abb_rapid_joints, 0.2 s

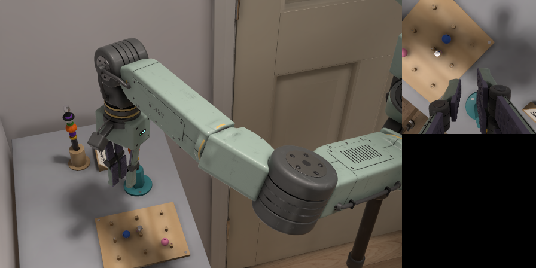R joints -18 110 85 95 76 95 -109, 682 -265 104, 10 5 -99, 50 -87 1, 17. Torso joints 572. Base. Camera 930 478 914, -36 -64 -68, -87 49 0
MoveAbsJ [-17.6,110.2,84.9,95.5,75.9,94.8,-108.9], vmax, fine, tool0;
g_MoveTo 17.4;
Set_torso [572.1];
Set_base [0.0,0.0,0.0];

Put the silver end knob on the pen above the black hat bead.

MoveAbsJ [-21.7,109.3,86.6,97.2,73.5,92.6,-126.6], vmax, fine, tool0;
Set_base [-0.1,0.1,0.0];
